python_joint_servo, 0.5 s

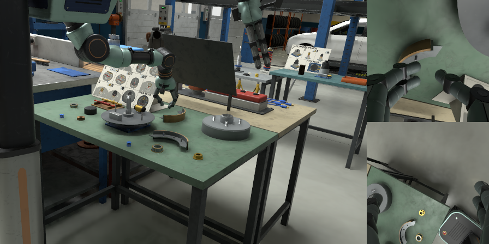R joints -8 112 139 -110 61 25, 434 -369 405, 42 -15 -90, -75 -61 -25, 126, tips 0 -75 146, 12 74 147, -12 74 147. L joints 26 -9 62 -23 -72 -48, 625 211 89, 31 22 -92, -58 81 0, 20, tips 0 19 145, 12 -18 146, -12 -18 146. Torso joints 885. Base. Camera -362 -889 490, 67 67 -31, 72 -69 8
right.servo_j([-0.144, 1.960, 2.424, -1.917, 1.061, 0.436])
right.gripper.move(0.126)
right.move_thumb(0.000, -0.075, 0.146)
right.move_index(0.012, 0.074, 0.147)
right.move_middle(-0.012, 0.074, 0.147)
left.servo_j([0.456, -0.157, 1.085, -0.400, -1.248, -0.831])
left.gripper.move(0.020)
left.move_thumb(0.000, 0.019, 0.145)
left.move_index(0.012, -0.018, 0.146)
left.move_middle(-0.012, -0.018, 0.146)
torso.move(0.885)
base.move(0.000, 0.000, 0.000)

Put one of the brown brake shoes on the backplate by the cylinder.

left.servo_j([0.463, -0.162, 1.007, -0.394, -1.028, -1.147])
